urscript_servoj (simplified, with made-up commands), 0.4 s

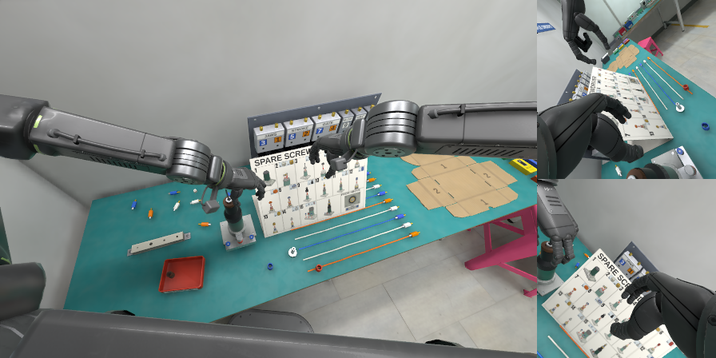R joints 114 49 -115 128 66 -52 59, 462 -101 331, 0 0 -100, 86 50 0, 40, tips 12 13 105, 20 66 105, 5 65 105, -8 34 56, -18 33 50. L joints 112 47 -129 131 61 -31 38, 403 79 255, 0 0 -100, -51 86 0, 45, tips 12 -11 105, 20 -68 106, 5 -68 105, -8 -34 55, -18 -33 50. Torso joints 787. Base. Head 4 52. Camera 129 5 700, 61 5 -79, 8 -100 0
right: servoj([1.9942, 0.8577, -2.0085, 2.2327, 1.1601, -0.9027, 1.0308])
right: rq_move(129)
right: set_thumb([0.012, 0.013, 0.105])
right: set_index([0.020, 0.066, 0.105])
right: set_middle([0.005, 0.065, 0.105])
right: set_ring([-0.008, 0.034, 0.056])
right: set_little([-0.018, 0.033, 0.050])
left: servoj([1.9485, 0.8207, -2.2480, 2.2889, 1.0717, -0.5364, 0.6688])
left: rq_move(112)
left: set_thumb([0.012, -0.011, 0.105])
left: set_index([0.020, -0.068, 0.106])
left: set_middle([0.005, -0.068, 0.105])
left: set_ring([-0.008, -0.034, 0.055])
left: set_little([-0.018, -0.033, 0.050])
set_torso([0.787])
set_base([0.000, 0.000, 0.0000])
set_head([0.0756, 0.9077])

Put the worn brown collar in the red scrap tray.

right: servoj([1.9951, 0.8573, -2.0086, 2.2306, 1.1627, -0.9028, 1.0282])
right: set_middle([0.005, 0.066, 0.105])
right: set_ring([-0.008, 0.034, 0.055])
left: servoj([1.9400, 1.0515, -2.1851, 2.2204, 1.4493, -0.5881, 0.1391])
left: set_index([0.020, -0.069, 0.106])
set_head([0.0766, 0.9074])
